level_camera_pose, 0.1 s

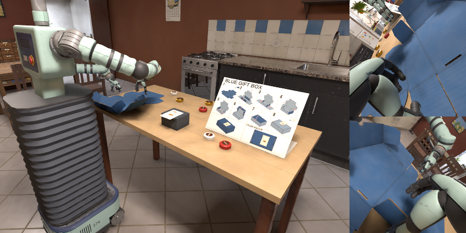R -221 433 1379, -4 100 4, -80 -6 60, 70, tips 13 -2 105, 18 80 105, 3 81 105. L -445 505 1582, 11 99 -5, -89 12 44, 29, tips 13 -11 90, 13 -68 91, 5 -37 62. Base. Camera 545, 0 41 91, 100 -1 0
R445608595496600504420494560070t500500500i500500500m500500500 L389626646511599495411512544029t500500500i500500500m500500500 B500500500

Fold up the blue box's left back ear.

R452612590496600503418495557070t499500500i500501499 L389626646511599494411512544028i499501500
